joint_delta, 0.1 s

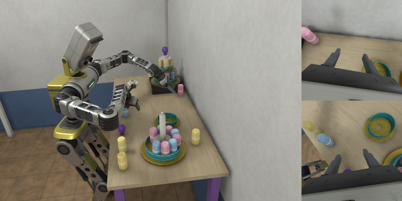R joints 88 28 -89 125 -105 61 26, 336 52 963, 14 51 -85, 96 -27 0, 68. L joints 94 63 -101 101 -122 56 56, 574 329 961, 64 6 -76, 10 -99 0, 68. Torso joints 393. Base. Camera 651 -1176 1707, -14 86 -48, 99 14 -5

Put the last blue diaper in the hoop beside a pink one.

R496419495486482477502500 L500530503432553459402500 T497 B500500500
